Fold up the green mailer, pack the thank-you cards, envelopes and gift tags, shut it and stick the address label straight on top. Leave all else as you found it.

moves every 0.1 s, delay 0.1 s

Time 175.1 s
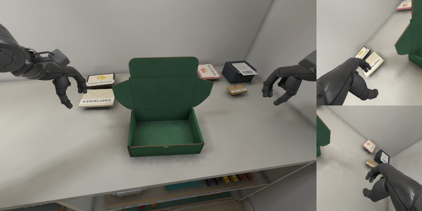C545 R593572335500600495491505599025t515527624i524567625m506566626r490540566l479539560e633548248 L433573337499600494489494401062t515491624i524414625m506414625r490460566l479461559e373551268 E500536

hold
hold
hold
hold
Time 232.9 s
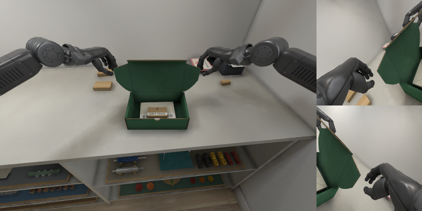C545 R546572378468591527455460580014t515532624i524561626m506561625r490540566l479539560e615547280 L453572378531591527454539421009t515465624i521441626m504441625r488440622l472438609e383550282 E500536

R499499498 L499499499
hold
L499499499
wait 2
R491499502499501499500e493494507 L509499502499499500500
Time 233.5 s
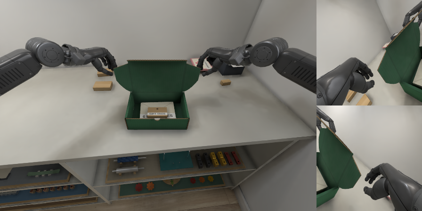C545 R546572377468591527455460580014t515532624i524561626m506561625r490540566l479539560e615547280 L453572378531591527454539421009t515465624i521441626m504441625r488440622l472438609e383550282 E500536

R483499504497501498500e487491513 L517499504497498501500
R477499505497501498500 L523499504497498502500
R481500503498502499500 L519500502498498502500
R488499497499505499500 L512499496499494501500
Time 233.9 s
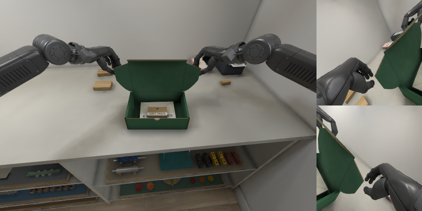C545 R540572379470592524455464582014t515532624i524561626m506561625r490540566l479539560e611544285 L459573379530592525455536418009t515465624i521441626m504441625r488440622l472438609e387548286 E500536

R495498490500509500500 L505498489500490500500
R499497485500513500500 L500497485500487500500e493492493
R500498483500514500500 L501498484500486500500e494491493
R498499484500514500500 L502498485500486500500e497493496
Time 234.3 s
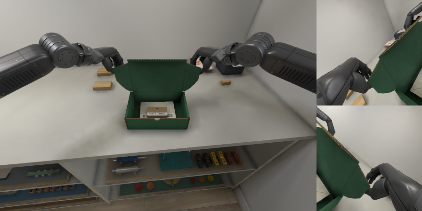C545 R538572376474593528465464587014t515532624i524561626m506561625r490540566l479539560e613541283 L460572376526593528466536413009t515465624i521441626m504441625r488440622l472438609e385545284 E500536

R497498485500514500500 L504498485500486500500e499499499
R494499485500514500500 L507499485500486500500e501502502
R491498485500514500500t503501500 L509498486500487500500t503500500e506500506
R487497486500514500500t506502500 L513497486500487500500e510497509
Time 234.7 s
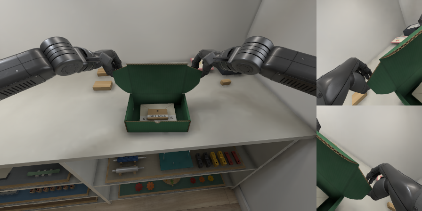C545 R538572371479593531480464591015t511531624i524561626m506561625r490540566l479539560e613541282 L460572372521593532480536409010t511466624i521441626m504441625r488440622l472438609e385545283 E500536

R484498487500513500500t508502500 L516498487500488500500t507499501e512497511
R485500489500512500500t508503500 L516500489499488500500t506498501
R485500492500512500500 L515501492499489500500t505498500
R484500494499511500500 L516500494500489500500
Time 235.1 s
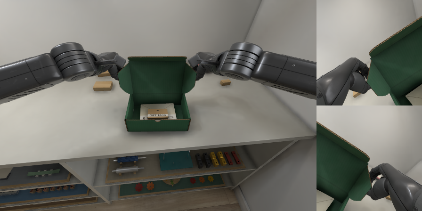C545 R534572367484592535496464593013t515533624i524561626m506561625r490540566l479539560e610540285 L464572368516592535495536407010t515466625i521441626m504441625r488440622l472438609e388544286 E500536

R484500495499511500500 L515499496500489501500
R489500496t501500500 L511499497
R495499498500503499500
R498499498t500499501 L502499498500499500500t501500500
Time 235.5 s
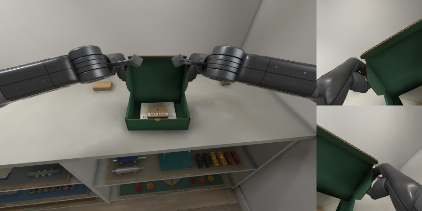C545 R529572365489592537508464593012t517534624i524561626m506561625r490540566l479539560e604539289 L469572366511592537507536407008t517465624i521441626m504441625r488440622l472438609e394543291 E500536

hold
Rt500499500 Lt500501500
Rt500499500
R498502498501500500500 L502502497
R495507497502499500500t499500500 L504507495502500500500
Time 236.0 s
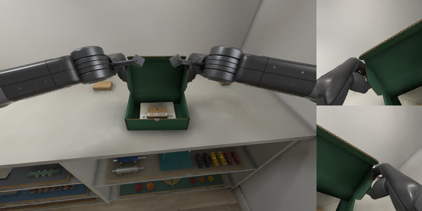C545 R529572365489592537508464593013t516533625i524561626m506561625r490540566l479539560e604539290 L470572366511592537508536407009t516465624i521441626m504441625r488440622l472438609e394543291 E500536

R494509492503499500500e500504501 L505509490504499501500t500500499
R495509486504499500500i500501500e502503499 L504509485504500501500t500501500
R496507481505499499500 L504507481505500501500t500501500i501500499
R496508479506499499500 L503508479506501501500i501501499e495504496
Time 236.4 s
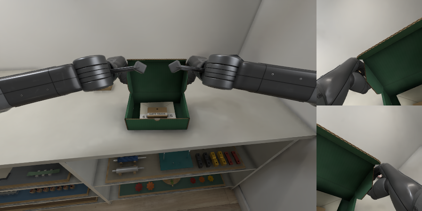C545 R529573364489591541509460591014t515533625i523562626m506561625r490540566l479539560e605540290 L470573363510590541509541409009t515464624i520440626m504441625r488440622l472438609e393545291 E500536

R496509479506499499500i500499500 L504509479506501501500
R496510479504499499500 L503509479504501501500i500501499
R497510480t501499499i501496499 L504510480t501495499i500504499m500501500
R497511481 L503510481t501490497i500508498m500502499
